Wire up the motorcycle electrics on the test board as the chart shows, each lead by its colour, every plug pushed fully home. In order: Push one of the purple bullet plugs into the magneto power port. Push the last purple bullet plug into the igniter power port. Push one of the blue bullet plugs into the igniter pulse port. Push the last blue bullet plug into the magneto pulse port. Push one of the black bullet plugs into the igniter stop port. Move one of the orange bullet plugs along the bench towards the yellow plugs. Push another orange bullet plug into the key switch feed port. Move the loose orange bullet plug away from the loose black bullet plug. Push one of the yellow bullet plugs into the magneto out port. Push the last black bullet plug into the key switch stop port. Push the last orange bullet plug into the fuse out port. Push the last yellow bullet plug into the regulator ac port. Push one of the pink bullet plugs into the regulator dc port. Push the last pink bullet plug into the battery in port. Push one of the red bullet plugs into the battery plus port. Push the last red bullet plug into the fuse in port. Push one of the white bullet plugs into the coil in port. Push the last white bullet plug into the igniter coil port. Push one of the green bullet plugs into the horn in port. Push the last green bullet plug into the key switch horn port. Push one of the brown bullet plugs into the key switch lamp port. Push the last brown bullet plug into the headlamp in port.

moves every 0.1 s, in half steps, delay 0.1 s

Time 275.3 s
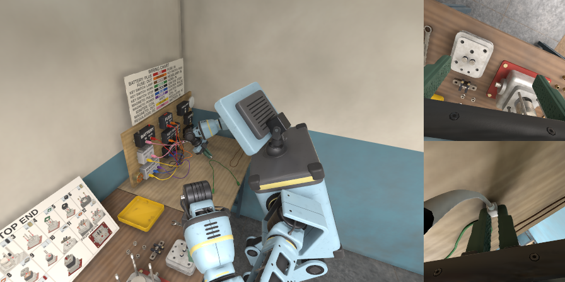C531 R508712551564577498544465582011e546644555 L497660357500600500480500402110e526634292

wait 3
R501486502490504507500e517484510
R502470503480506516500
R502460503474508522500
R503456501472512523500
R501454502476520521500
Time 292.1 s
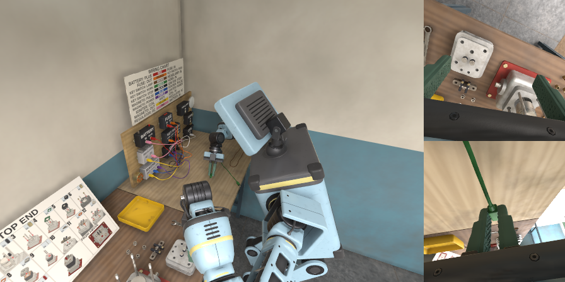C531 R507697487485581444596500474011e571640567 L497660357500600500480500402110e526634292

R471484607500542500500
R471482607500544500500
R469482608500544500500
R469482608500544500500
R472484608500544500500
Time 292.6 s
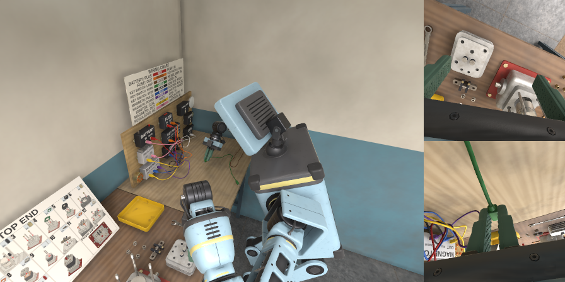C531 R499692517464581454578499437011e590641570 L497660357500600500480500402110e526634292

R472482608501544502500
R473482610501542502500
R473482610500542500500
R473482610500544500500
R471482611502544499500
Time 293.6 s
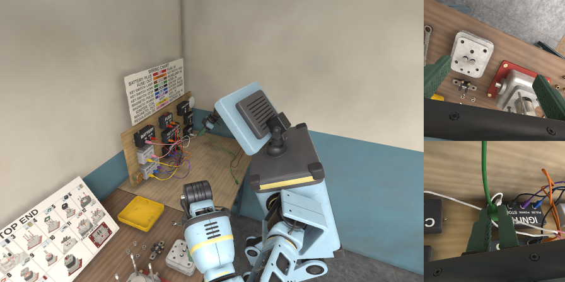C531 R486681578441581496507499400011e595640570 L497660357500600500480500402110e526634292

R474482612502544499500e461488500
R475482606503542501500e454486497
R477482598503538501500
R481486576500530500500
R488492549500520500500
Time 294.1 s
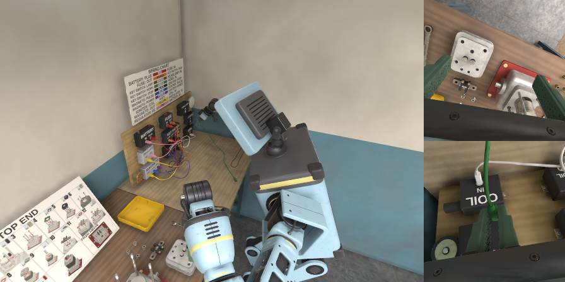C531 R480677606444581518469500405011e584637569 L497660357500600500480500402110e526634292

R494496523503510501500
hold
R500500500500500500500
hold
hold
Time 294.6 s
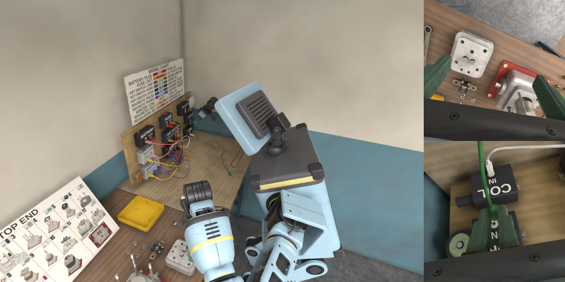C531 R479676611445581522463500407011e580636569 L497660357500600500480500402110e526634292

R497498509501500502500
R493498519
R488502518
R483504511
R483506507501500502500
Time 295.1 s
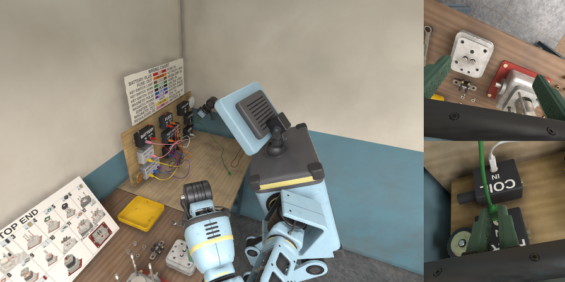C531 R477676614445580522463500407011e577636568 L497660357500600500480500402110e526634292

R484506508
R486504507
R487500506
R491500504
hold
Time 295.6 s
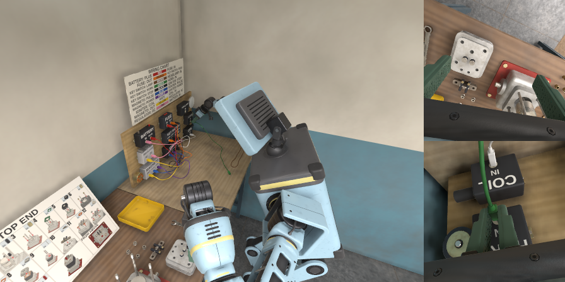C531 R474677615445580522463500407011e572636567 L497660357500600500480500402110e526634292

hold
hold
R491500504
R483500507
R477500508502500503500
R473500511
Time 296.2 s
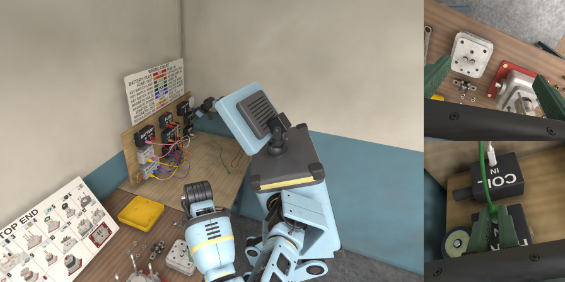C531 R473677616445581522463500407011e570636566 L497660357500600500480500402110e526634292

R475500510
hold
hold
hold
R486502507505502511500
R489504505505502514500
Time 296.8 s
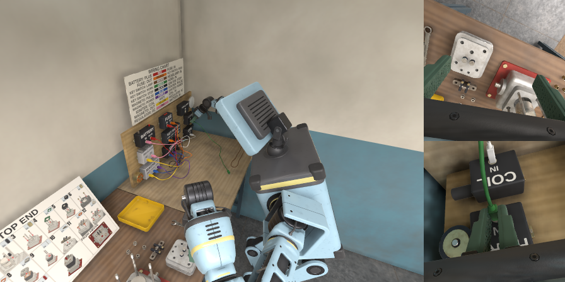C531 R472677616445581522463500407011e568636566 L497660357500600500480500402110e526634292

R487500506501500502500
R485498506496500491500
R483500507500500500500
R483502507506500513500e509502506
R481502508e507498503
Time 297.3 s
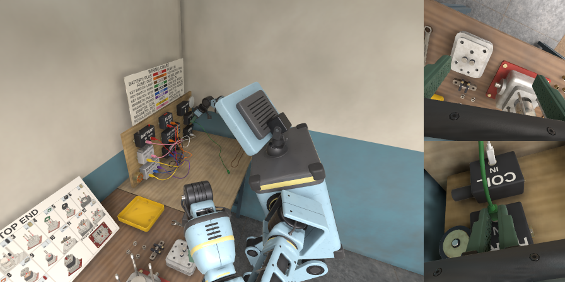C531 R472677616446582521463500407011e567636565 L497660357500600500480500402110e526634292

R481500508503500505500
R480500509502500503500
hold
hold
hold
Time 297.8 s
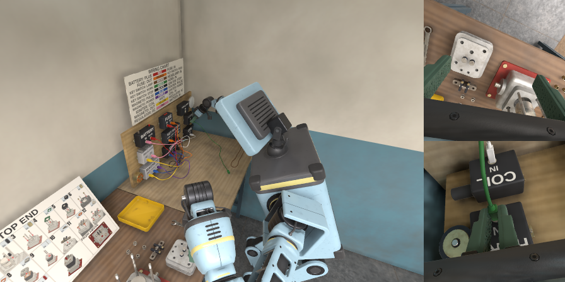C531 R472677616445581521463500407011e568635565 L497660357500600500480500402110e526634292

R489500505503502505500
R496500501
R502500499501500502500
R505500497
R505500497
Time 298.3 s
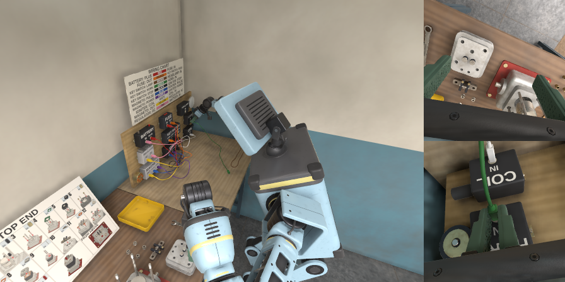C531 R472677616445580522463500407011e570635566 L496660357500600500480500402110e526634292

R505500497499500498515
hold
hold
hold
R500498500
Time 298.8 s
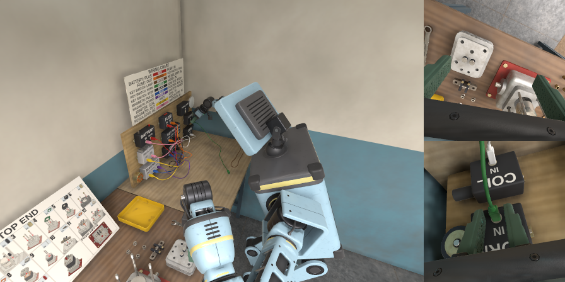C531 R473677616445580522462500407026e571635566 L497660357500600500480500402110e526634292

R506488498498500494500
R512476497495500489500
R513474494493498483500
R512478497494500480500
R509484496494500480500
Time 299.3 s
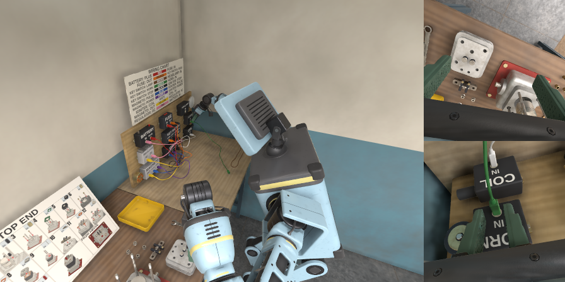C531 R475672615453586519463500407026e568633565 L497660357500600500480500402110e526634292

R508488497492500481503
R506490498493500483500
R506492498495500486500
hold
hold
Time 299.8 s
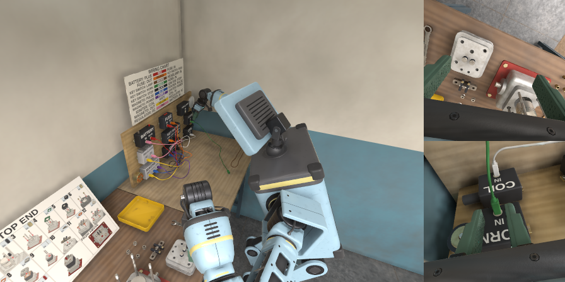C531 R477670614466593513463500407029e556629560 L496660357500600500480500402110e526634292

hold
hold
hold
R509506482500488500500
R523512463500476500500
R533516449499468503500
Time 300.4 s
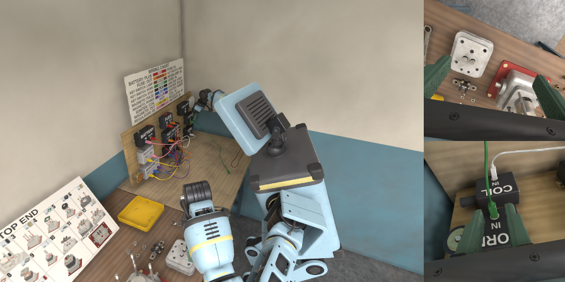C531 R478671611466593512469500405029e559629561 L496660357500600500480500402110e526634292

R540520437499462503500e583514531
R543524428499456503500e582514524
R545524421499452503500
R549526419498450501500
R552526416498448501500
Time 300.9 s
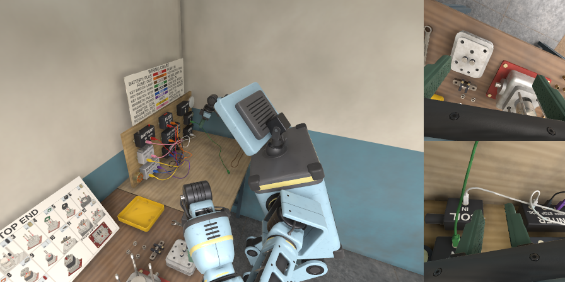C531 R489676593462592498507501400029e581634568 L497660357500600500480500402110e526634292

R554528415499448503500
R554528415498448504500
R554526415497446502500
R554526415498446501500
R554528415498448501500
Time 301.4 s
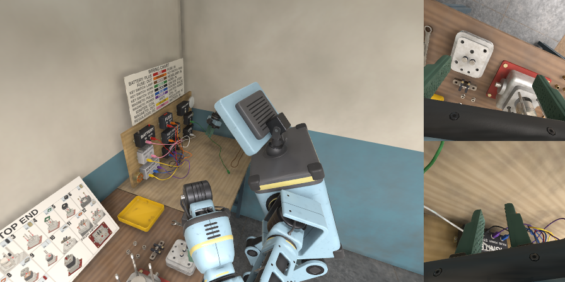C531 R503683570465591479553501415029e597640570 L497660357500600500480500402110e526634292

R554528415497448502500
R553528418496448501500
R553528418496448501500
R554528420496448501500
R554528420498448501500
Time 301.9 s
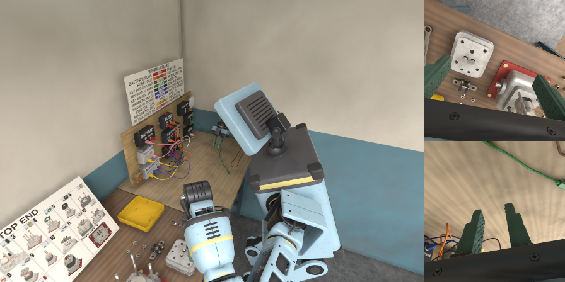C531 R518691548479590463587500450029e606643569 L497660357500600500480500402110e526634292

R554530420498448501500
R554530423497450499500
R551530429497454499500
R544526436497458499500
R534520450497468499500
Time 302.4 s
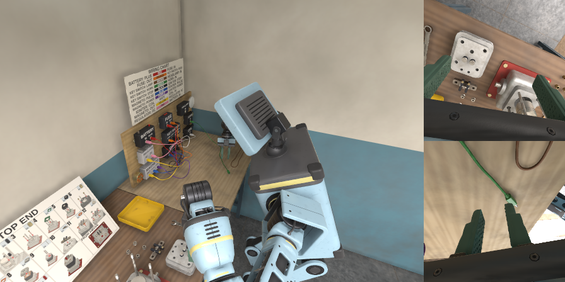C531 R532699527497590456600500494029e608644569 L497660357500600500480500402110e526634292

R524512467497478499500
R512506485498488501500
R504502495500496500500
hold
hold
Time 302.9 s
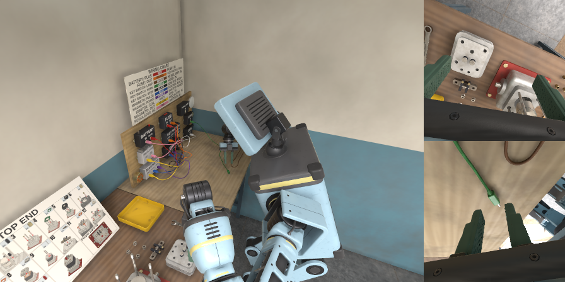C531 R536701520504589455600500509029e607644569 L497660357500600500480500402110e526634292

R499508496493500500500
R501518487487498499500
R502526482483496497500
R502530482481496496500
R502532482482496498500
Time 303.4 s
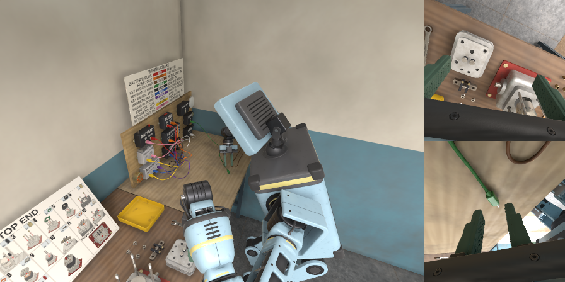C531 R536706517506584446599500511029e606644569 L497660357500600500480500402110e526634292

R503534483483496500500
R502530489490498500500
R500524493
R501512497500500500500
hold
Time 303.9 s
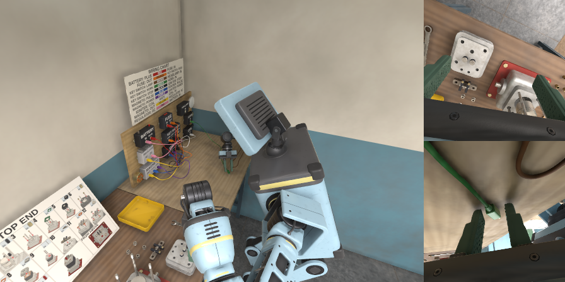C531 R537714514508578438599500513029e602645570 L497660357500600500480500402110e526634292

hold
R500502500500500500471
hold
hold
hold
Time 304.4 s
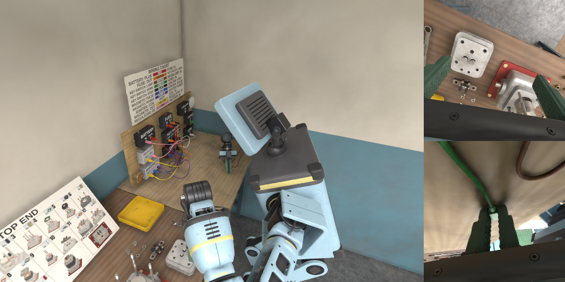C531 R537714514508578438599500513011e602645570 L497660357500600500480500402110e526634292

hold
hold
R500480500
R500454500
R497434502500504500500
R492424506500508500500
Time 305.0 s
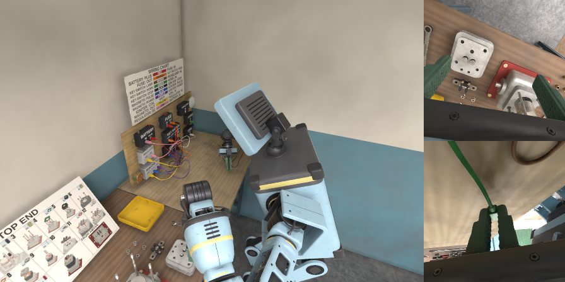C531 R537707514508578438599500513011e604645569 L496660357500600500480500402110e526634292

R482416512499514498500
R472410519499522498500
R462410526500528500500
R454414531500534500500
R443428536500544500500
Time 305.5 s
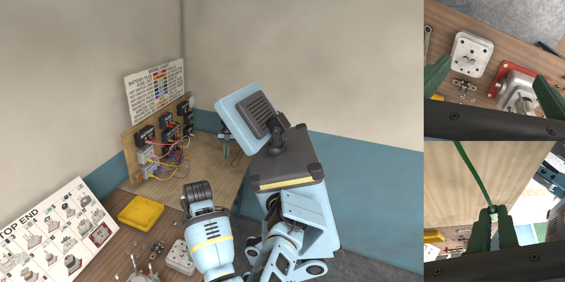C531 R529683519496578438600500493011e607643569 L497660357500600500480500402110e526634292

R431446542500554500500
R426468548500558500500
R424486549498558501500
R426498548500558500500
R427500549500558500500
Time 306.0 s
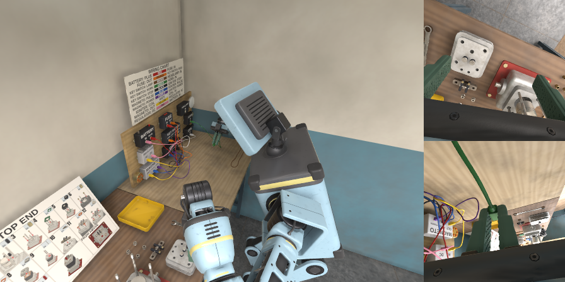C531 R510673532466578448583499445011e606641569 L497660357500600500480500402110e526634292

R427502552500558500500
R427502552500558500500
R427500552503560501500
R429500553503560501500e464490500 Le501500502
R430502554500560500500
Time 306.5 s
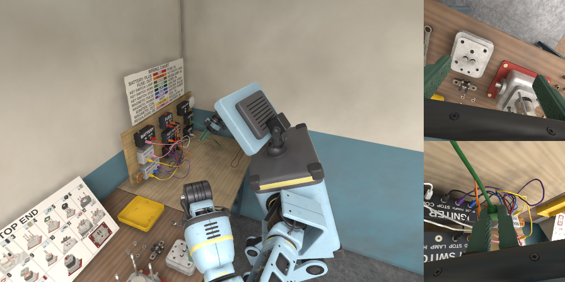C531 R491673546444578474542500409011e599641570 L497660357500600500480500402110e526634292

R430502554500558500500
R432506556502558499500
R432504556502558499500
R432510553502556499500
R434516549502552499500e429474488
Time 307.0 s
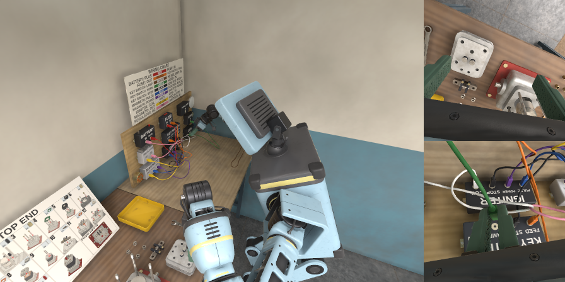C531 R472673561438578506489499401011e584639569 L497660357500600500480500402110e526634292

R449518539502540499500
R464508529503528501500
R483506514501514502500
R495506503500504500500
hold
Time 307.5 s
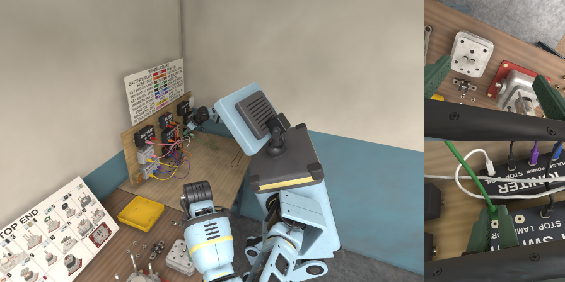C531 R462677569442578523463500407011e571636566 L496660357500600500480500402110e525635292

hold
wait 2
R496496508
R491492516499500498500
R487496513
R485502510
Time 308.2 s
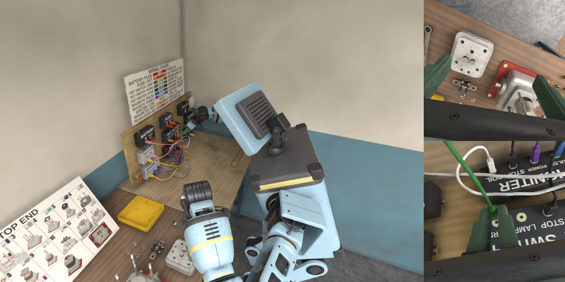C531 R461676570442579523463500407011e570636566 L497660357500600500480500402110e525635292

R484506508
R484506508
R485504506
R487500506
hold
